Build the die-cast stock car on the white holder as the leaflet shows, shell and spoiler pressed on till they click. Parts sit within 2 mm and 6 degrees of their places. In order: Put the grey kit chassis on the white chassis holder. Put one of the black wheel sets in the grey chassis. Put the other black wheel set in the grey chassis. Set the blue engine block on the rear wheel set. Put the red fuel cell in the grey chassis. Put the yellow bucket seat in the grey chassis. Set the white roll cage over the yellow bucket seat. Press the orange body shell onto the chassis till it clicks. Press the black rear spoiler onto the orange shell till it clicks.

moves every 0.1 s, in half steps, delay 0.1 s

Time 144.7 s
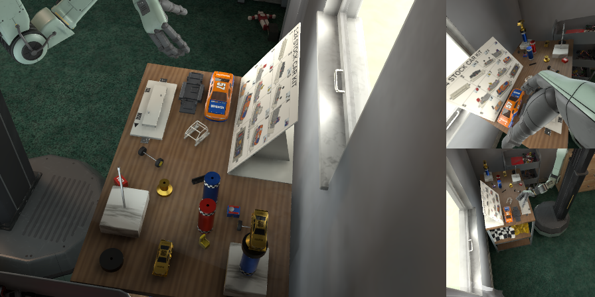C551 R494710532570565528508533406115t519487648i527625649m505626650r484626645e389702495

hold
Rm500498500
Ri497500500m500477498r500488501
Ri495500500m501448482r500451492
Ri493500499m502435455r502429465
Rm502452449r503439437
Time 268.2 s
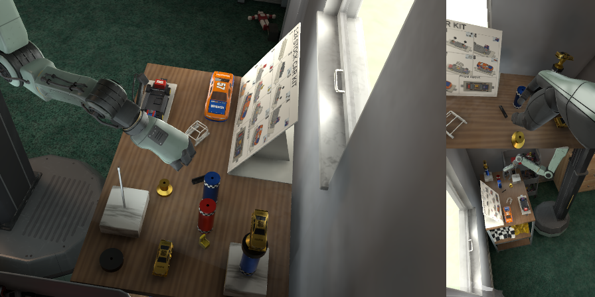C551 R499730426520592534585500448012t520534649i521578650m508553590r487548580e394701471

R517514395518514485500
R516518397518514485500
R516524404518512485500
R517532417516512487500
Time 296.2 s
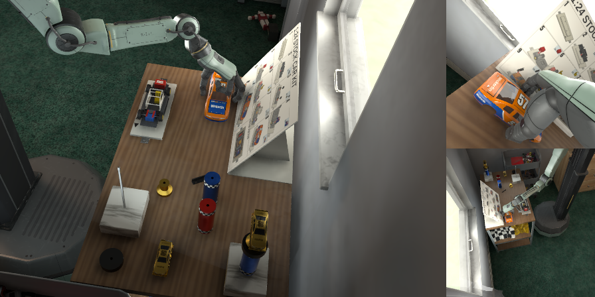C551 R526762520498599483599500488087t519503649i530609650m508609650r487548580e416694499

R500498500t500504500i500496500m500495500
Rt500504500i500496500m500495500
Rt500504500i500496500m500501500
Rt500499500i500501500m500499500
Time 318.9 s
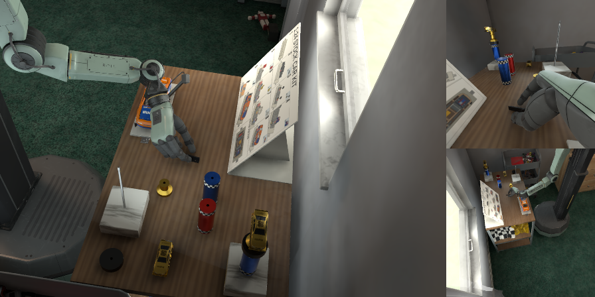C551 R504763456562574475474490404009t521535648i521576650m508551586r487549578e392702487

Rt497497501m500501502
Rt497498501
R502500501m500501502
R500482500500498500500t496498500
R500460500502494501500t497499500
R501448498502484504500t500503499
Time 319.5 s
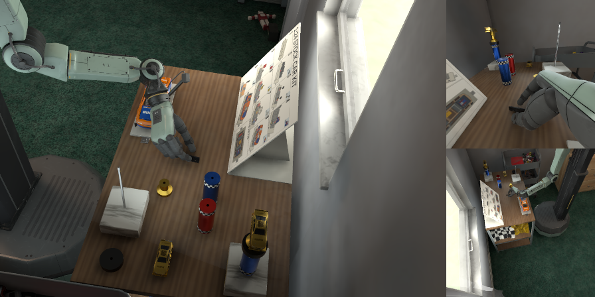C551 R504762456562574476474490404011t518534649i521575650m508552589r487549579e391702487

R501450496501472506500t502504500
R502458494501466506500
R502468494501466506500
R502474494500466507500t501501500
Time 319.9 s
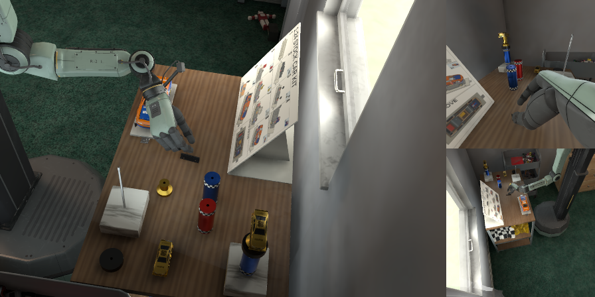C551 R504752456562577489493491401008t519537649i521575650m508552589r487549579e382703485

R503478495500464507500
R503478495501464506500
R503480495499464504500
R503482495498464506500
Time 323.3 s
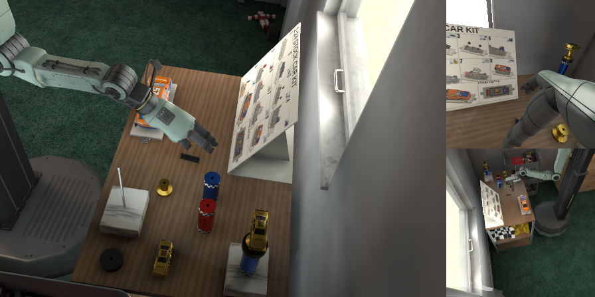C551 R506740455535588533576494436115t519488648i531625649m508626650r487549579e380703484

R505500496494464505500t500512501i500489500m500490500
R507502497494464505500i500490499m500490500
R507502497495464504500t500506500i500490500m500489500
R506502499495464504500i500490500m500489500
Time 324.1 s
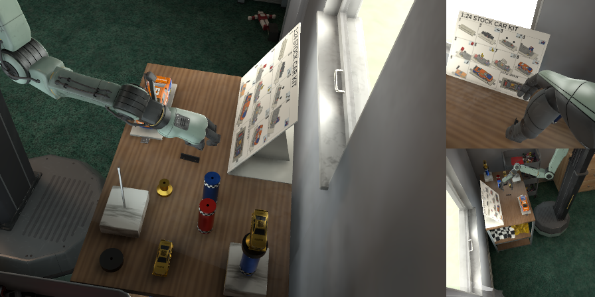C551 R507741455510592537599495485074t519505649i530597650m508600650r487549579e395701475

R504504501493464503500t500511500i500489500m500489500
R506504499492464501500t500511500i500489500m500488500
R504506501493464500500t500511500i500495500m500488500
R504506501493464500500t500511500i500495500m500495500
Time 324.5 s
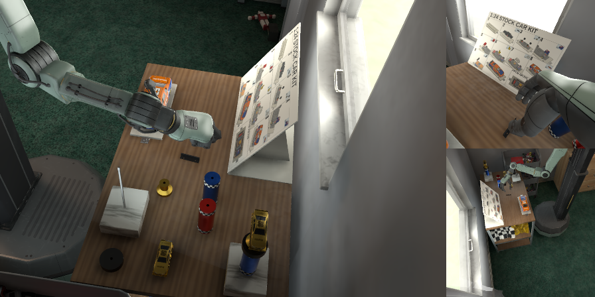C551 R508742455500595532599496513047t519518649i531583650m508585650r487549579e403699470

R504506501493466500500t500511500i500496500m500495500
R504506501493464500500t500507500i500499500m500499500
R503506500494464498500t500502499i500497499m500496499
R504506501494464498500t500501500i500499500m500499500
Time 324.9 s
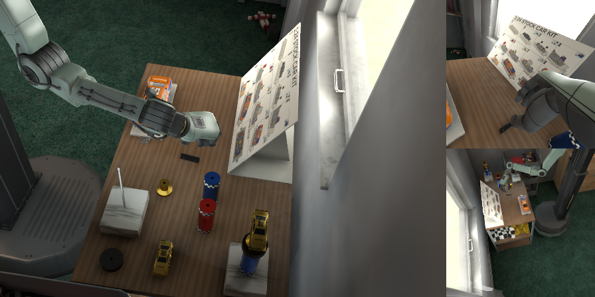C551 R508744454492596526592497540031t519530649i531580650m508580650r487549579e411695466

R503506502494464498500t500503500
R503506502492464497500t500503500m500499500
R503508500493466495500t501508499i500497499m500496499r500500498
R502508501495466497500t500502500i501500500m500501500r500500501
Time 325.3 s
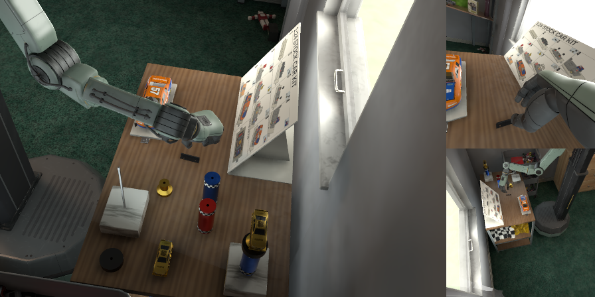C551 R509746454488598518577498564028t520532649i531579650m508578650r487549579e419691462

R503508502495464497500i500501500m500501500
R504508501493464495500
R502510501493464495500
R502510501495464494500
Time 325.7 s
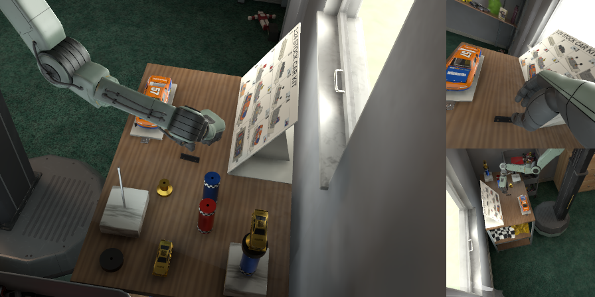C551 R509748454488599510557499582026t520534649i531579650m508578650r487549580e426687459

R502512501496464495500
R502514501496466495500
R502518501496468495500
R500520500496474495500
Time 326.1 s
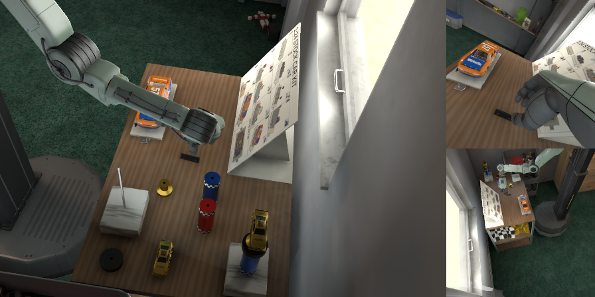C551 R510750454490599505535499594026t520534649i531579650m508578650r487549580e433682458

R500512500500486497500
hold
R500500500500500500500
hold
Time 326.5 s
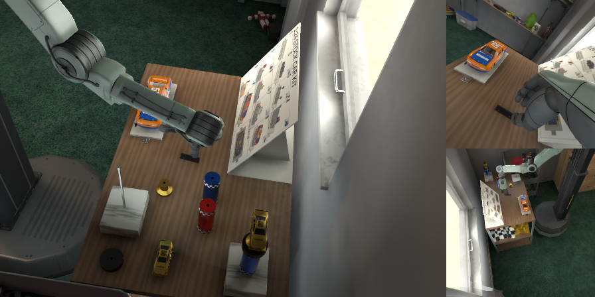C551 R510753454492600502523500597026t520534649i531579650m508578650r487549580e436679457

hold
R489514502t500503500i500497500m500497500
R478528504t500501500i500499500m500499500
R478534504498500499500t500506499i500498500m500498500r500500498
R484532501t500502500i500498500m500498500r500499500
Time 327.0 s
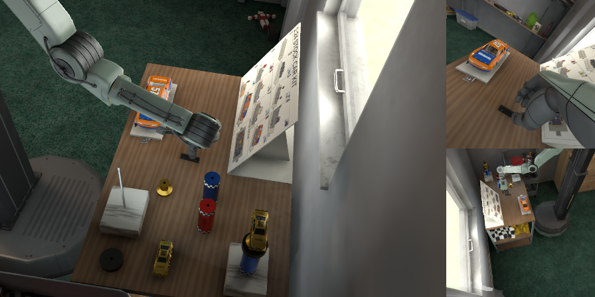C551 R508755454491600502523500597024t520535649i531578650m508577650r487549580e434681458

R489530502i500499500m500499500
R494522501t500505499i500497499m500497499r500500498
R500512500t500499500i501500500m500501500r500501500
Rt500503499i500498499m500498499r500501499
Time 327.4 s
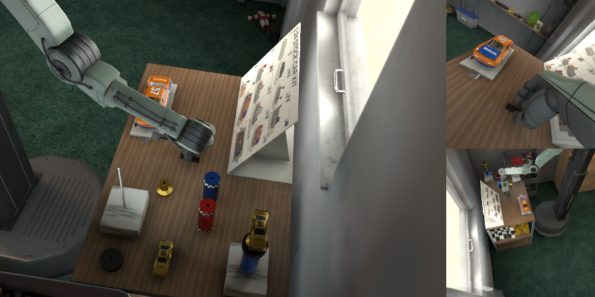C551 R505762455492600502523500597019t520538648i531576650m508575650r487548580e433682458

Rt499498501i500501501m500500501r500500501
Rt500501500
Rt500505499i499498500m500498500r500500499
Rt500499500i500499500m500501500r500500501
Rm500501500
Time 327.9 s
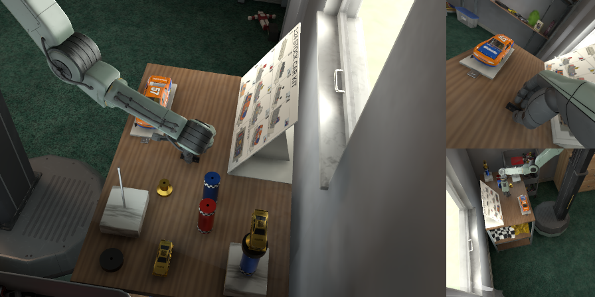C551 R505763455492600502523500597016t520540648i531575650m508574650r487549579e433682458

hold
Rt500499501i500499500m500498500
Rt500503500i500495500m500495500
Rt500504500
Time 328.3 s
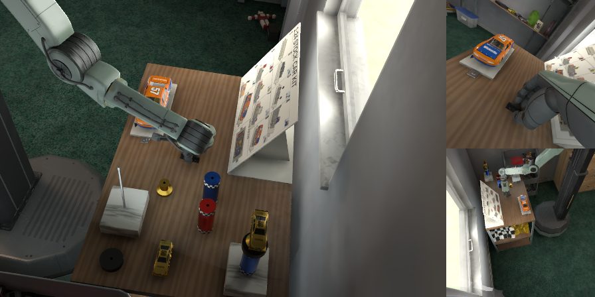C551 R505763455492600502523500597017t519538648i531574650m508575650r487549580e433682458

Rt500505500i500495500m500495500
Rt500504500i500495500m500495500
Rt500504500i500495500m500495500
Rt500504500i500494500m500495500
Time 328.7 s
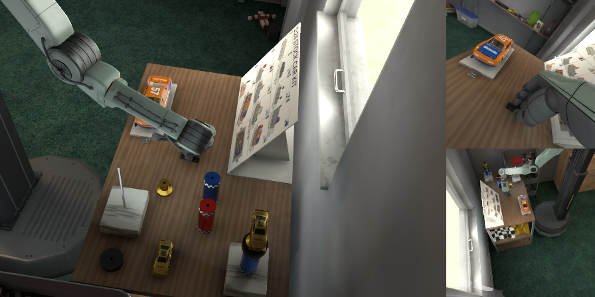C551 R505763455492600502523500597006t520543649i531568650m508568650r487549580e433682458

Rt500504500i500495500m500495500
Rt501507498i499496498m500497498r500500499
Rt503524490i497488495m499489494r500500497
Rt505540478i495481490m498482488r500500496
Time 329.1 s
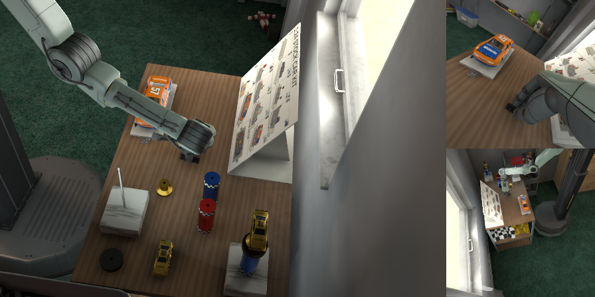C551 R505763455492600502523500597000t520545649i531564651m508564650r487549580e433682458

Rt506543475i495478489m498479487
R500496500t507543475i495477488m498478487r500500497
R499482502i497477489r500500497
R497466508t507543476i496478489r500500497
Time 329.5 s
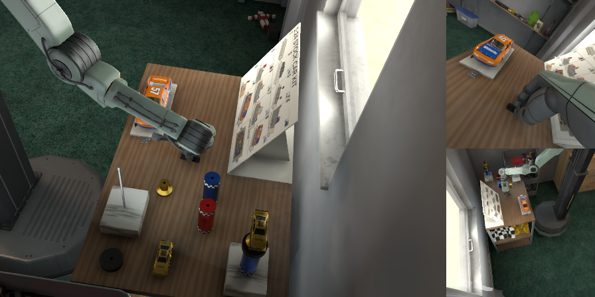C551 R505763455492600502523500597000t519548648i529563649m508564649r487549576e433682458

R490452528r500500497
R479448551500498500500r500501497
R471454573500496500500
R466460586502496501500r500501497
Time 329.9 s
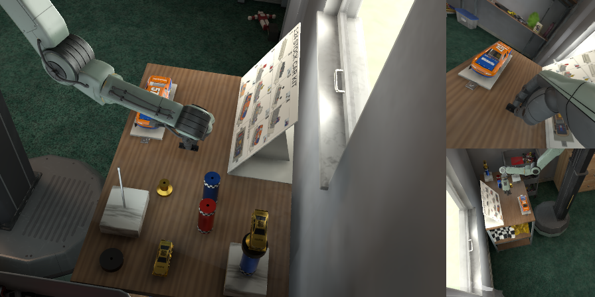C551 R503753461492600501523501597000t519548648i531563649m507564649r487549572e427687463

R465468592502496501500
R465474592502496501500r500501497
R463480594502496501500
R462482596502496501500
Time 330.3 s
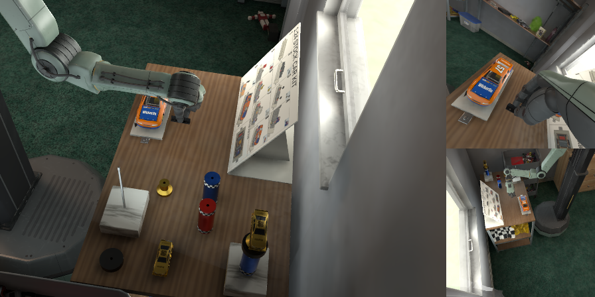C551 R496746478493600501520501598000t519548648i531563649m507564649r487550569e417694473

R461486597502496501500
R464488597502496501500
R465492595502496501500
R465496592502496501500
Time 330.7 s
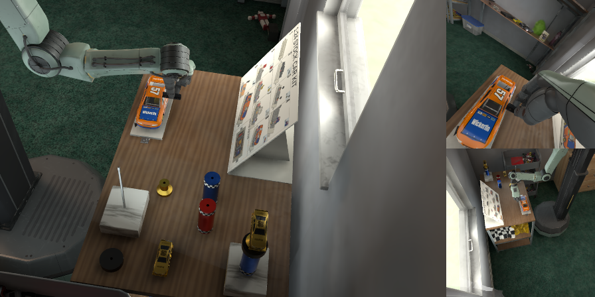C551 R487742501492600500517501599000t519548648i531563649m507564649r487551568e408698481

R465500588
R469504579503498500500
R474510565503496500500
R480516552
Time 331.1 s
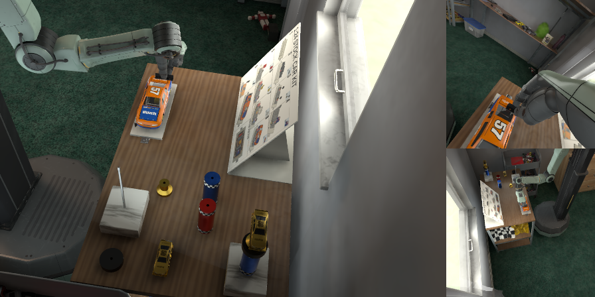C551 R480742520492600500515501599000t519548648i531563649m507564649r487551568e401700486

R488522531
R495526511
R499518502
R500506500
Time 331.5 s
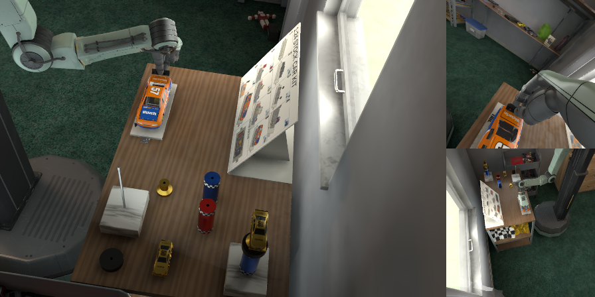C551 R477746528492600500513501599000t519548648i531563649m507564649r487551568e398701487

hold
hold
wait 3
R496502499501504491500
R493504500503508482500
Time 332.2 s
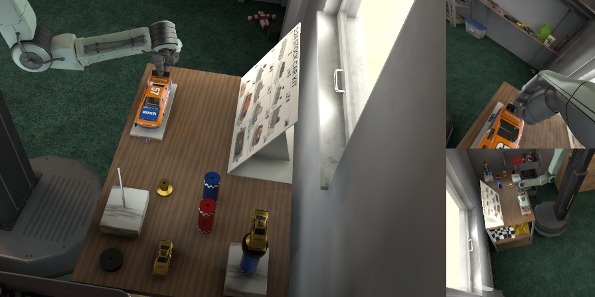C551 R477747528492600501513500599000t519548648i531563649m507564649r487551568e398701487

R493506500
R498506503501504496500
R503506500500514500500
R502504497500522500500
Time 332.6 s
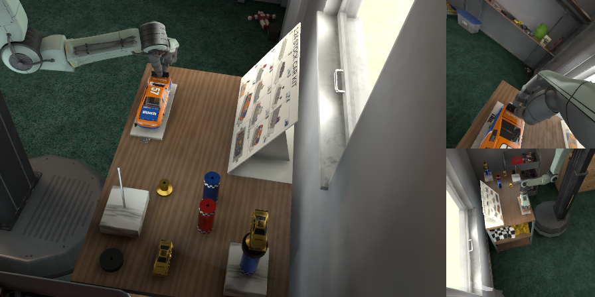C551 R476748528500600502518498598000t519548648i531563649m507564649r487551568e391702487

R501502496501512506500
R501502498503494510500
R503502502503482507500
R502502504500476503500
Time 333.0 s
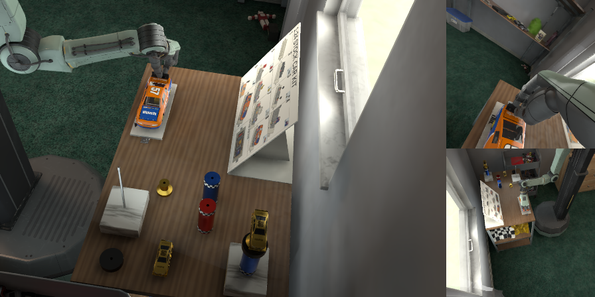C551 R477749528498600503526498597000t519548648i531563649m507564649r487551568e391702486

R499502504499474502500
R498500506499480502500
R499500502500500503500
R501502498500518503500
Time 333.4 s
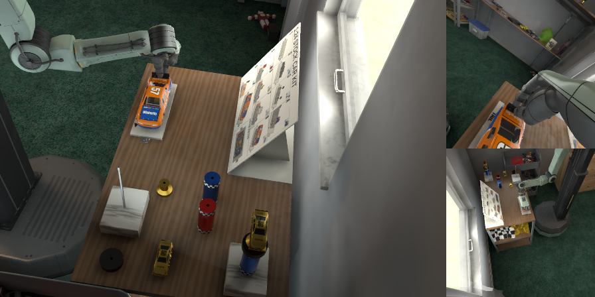C551 R477749529495600502508498600000t519547648i531563650m507563649r487551568e397701487

R501506498500516503500
R501508498500506503500
R501512498
R500516500500500503500
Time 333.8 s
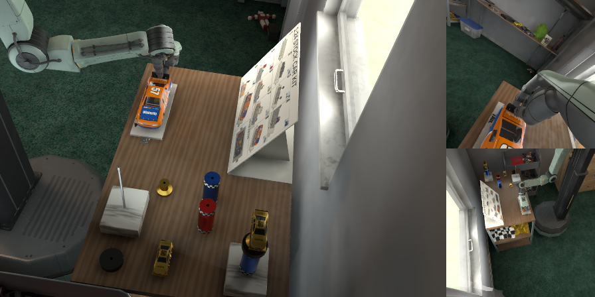C551 R477750528493600503517498599000t519548648i531562649m507563649r487551568e396701487

R500520500
R498522499
R498524499
hold
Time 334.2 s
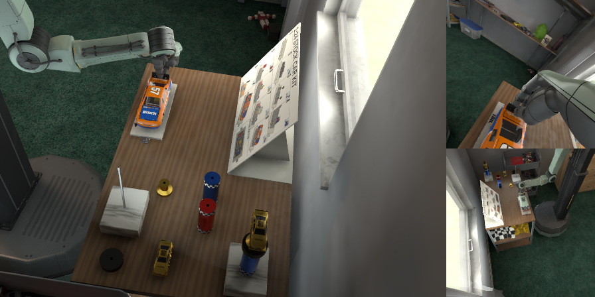C551 R477750528492600504517498599000t519548648i531562649m507563649r487551568e397701487

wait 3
R498520499
R500514500
R500506500
R498500499
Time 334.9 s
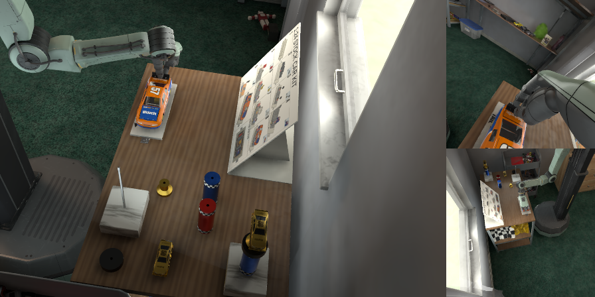C551 R477750529492600503517498599000t519547648i531562649m507563649r487551568e397701487

R500496500
R500494500
hold
hold
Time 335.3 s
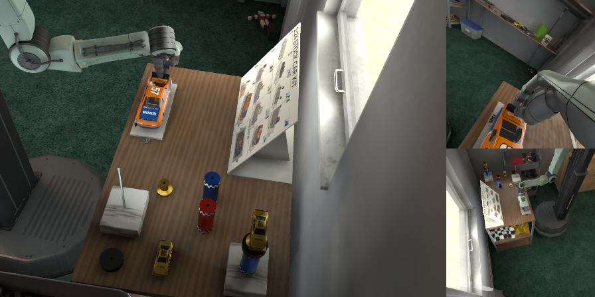C551 R477749528492600503517498599000t519547648i531562649m507563649r487551568e397701487

R500496500
hold
hold
hold
R499504502
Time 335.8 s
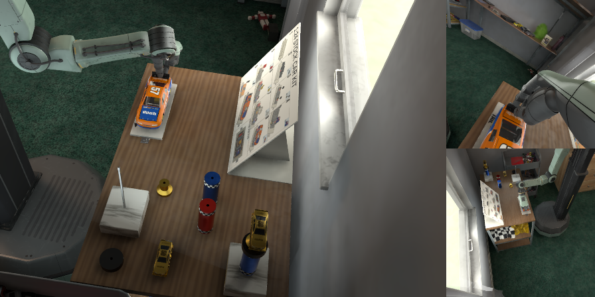C551 R477749528492600504517498599000t519547648i531562649m507563649r487551568e397701487

R499506502
R500504500
hold
hold
Rt503524490i497489495m500489494
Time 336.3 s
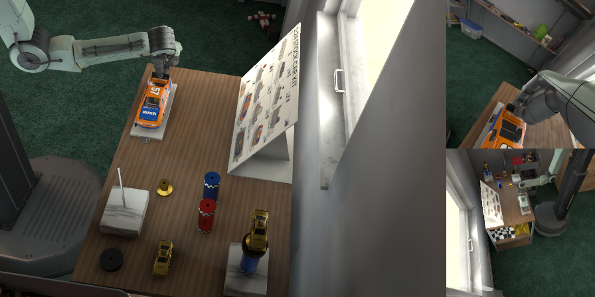C551 R477750528492600504517498599000t519548648i531562649m507563649r487551568e397701487

Rt500499500i500499500m500499500
Ri500501500m499500500
Rm499500500
Rt500500499i500501499m500501499
hold
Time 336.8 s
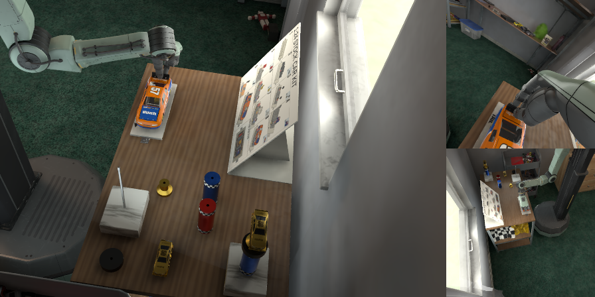C551 R477750529492600503517498599000t519545648i531564650m507565650r487551568e397701487

Rt500496500i500505500m500505500r500500501
Rt500491500i500510500m500510500r500498506
Rt500486501i499513500m500513500r500499506
Ri500511500m501510500r500499507
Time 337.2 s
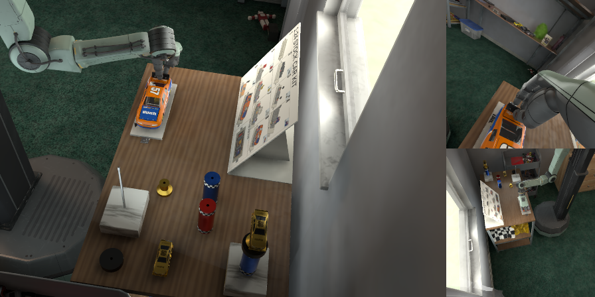C551 R477750528492600503517498599013t519540648i531571649m507572649r487549571e396701487

Rt500495501i500506501r500499507
hold
R500490500
R500472500
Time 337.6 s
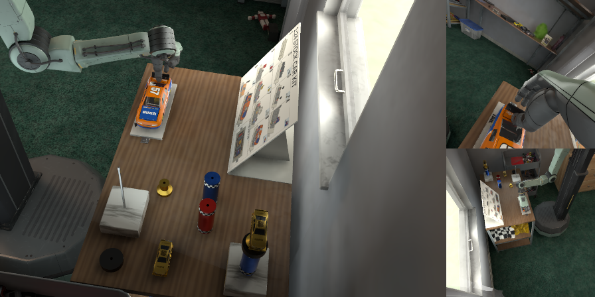C551 R477750528492600503517498599028t519532649i531580650m508580649r487548579e397701487

R500450500r500500501
R500432500
R500422500
R500424500
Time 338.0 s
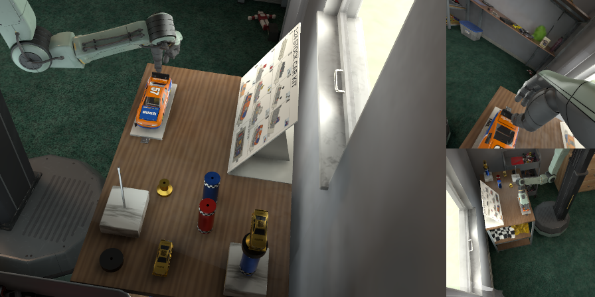C551 R477737528492600504517498599029t519532649i531580650m508580649r487548580e398701487

R500434500
R500444500
R500460500
hold
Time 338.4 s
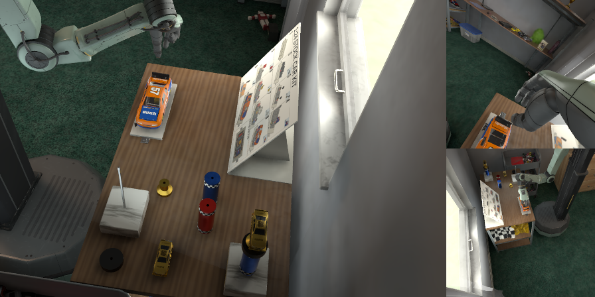C551 R477723528492600503517498599029t519532649i531580650m508580649r487548580e402700487

R500498500
hold
hold
hold
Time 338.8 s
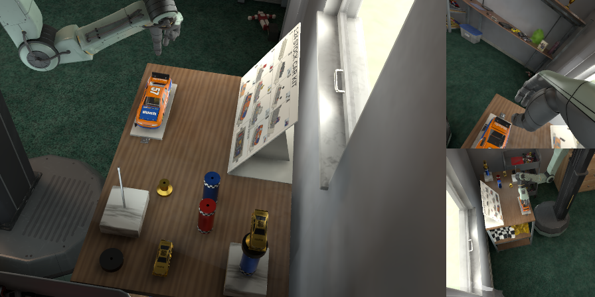C551 R477722528492600503517498599029t519532649i531580650m508580649r487548580e403700487

hold
hold
hold
hold
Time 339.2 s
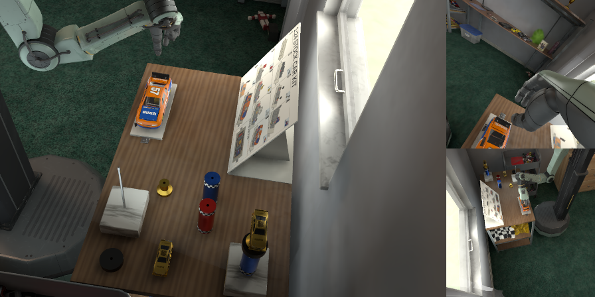C551 R477723528492600504517498599029t519532649i531580650m508580649r487548580e403700487

done
